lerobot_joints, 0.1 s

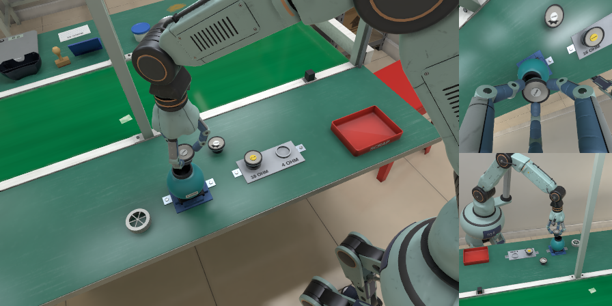R joints -25 21 89 -6 56 -159, 477 219 161, 6 2 -100, -99 -11 -6, 42, tips 0 -28 146, 25 14 146, -25 15 146. Torso joints 162. Base. Camera 57 443 709, 48 -41 -78, -72 -69 -8
{"j1.pos": -24.8, "j2.pos": 21.3, "j3.pos": 89.4, "j4.pos": -5.8, "j5.pos": 55.8, "j6.pos": -159.2, "grip.pos": 29, "thumb_x.pos": 0.0, "thumb_y.pos": -27.8, "thumb_z.pos": 145.9, "index_x.pos": 25.4, "index_y.pos": 14.4, "index_z.pos": 145.6, "middle_x.pos": -25.4, "middle_y.pos": 14.9, "middle_z.pos": 145.7, "t1.pos": 161.5, "forward.pos": 0.0, "left.pos": 0.0, "turn_left.pos": 0.0}

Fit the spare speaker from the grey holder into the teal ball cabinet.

{"j1.pos": -25.5, "j2.pos": 24.9, "j3.pos": 84.4, "j4.pos": -5.3, "j5.pos": 60.1, "j6.pos": -160.3, "grip.pos": 19, "thumb_x.pos": 0.0, "thumb_y.pos": -10.4, "thumb_z.pos": 139.2, "index_x.pos": 3.1, "index_y.pos": 2.2, "index_z.pos": 135.1, "middle_x.pos": -2.9, "middle_y.pos": 1.6, "middle_z.pos": 135.3, "t1.pos": 161.5, "forward.pos": 0.0, "left.pos": 0.0, "turn_left.pos": 0.0}
